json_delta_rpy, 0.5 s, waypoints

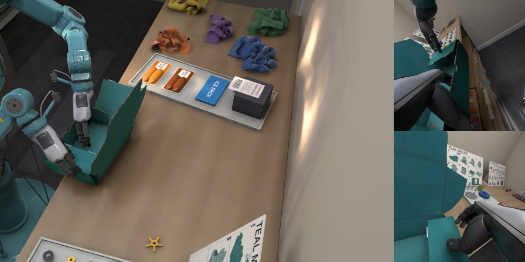R 461 -131 954, 29 27 -92, 64 -76 -2, 39, tips 16 20 124, 21 74 125, 4 74 125. L 399 59 880, -2 5 -100, -43 90 5, 96, tips 16 7 122, 21 -106 124, 4 -106 125. Base. Camera 905 -796 1883, -11 69 -72, 97 22 7

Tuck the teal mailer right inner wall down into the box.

{"right": {"position": {"x": 6.8, "y": -29.2, "z": 20.0}, "rotation": {"roll": -1.5, "pitch": -0.2, "yaw": -0.5}, "grip": 0.61, "thumb": {"thumb_x": -7.1, "thumb_y": -9.5, "thumb_z": -0.1}, "index": {"index_x": 0.0, "index_y": 10.3, "index_z": 0.0}, "middle": {"middle_x": 0.0, "middle_y": 9.9, "middle_z": 0.0}}, "left": {"position": {"x": 0.1, "y": 0.9, "z": -6.8}, "rotation": {"roll": 1.5, "pitch": 1.1, "yaw": -0.2}, "grip": 0.98, "thumb": {"thumb_x": -1.0, "thumb_y": 0.0, "thumb_z": 1.0}, "index": {"index_x": -0.1, "index_y": 0.9, "index_z": 0.2}, "middle": {"middle_x": -0.5, "middle_y": -1.0, "middle_z": 0.9}}, "base": {"forward": 0.3, "left": 0.0, "turn_left": 0.0}}
